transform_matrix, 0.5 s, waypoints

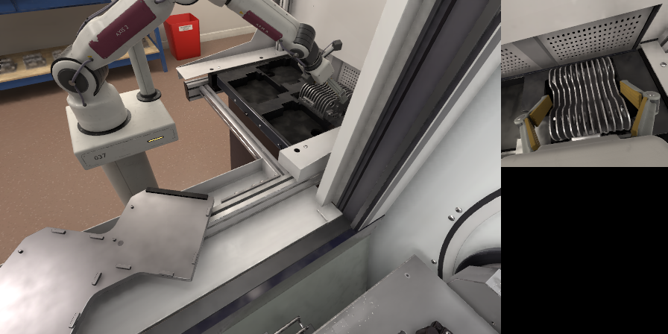R 292 753 70, 0 66 -75, 100 0 0, 144. Camera 865 51 556, -57 37 -73, 51 86 3
matrix: 0.001 1.000 -0.005 0.292 0.749 0.002 0.663 0.753 0.663 -0.004 -0.749 0.070; gripper: 0.144

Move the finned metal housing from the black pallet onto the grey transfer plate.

matrix: 0.000 1.000 -0.003 0.291 0.746 0.002 0.666 0.763 0.666 -0.002 -0.746 0.060
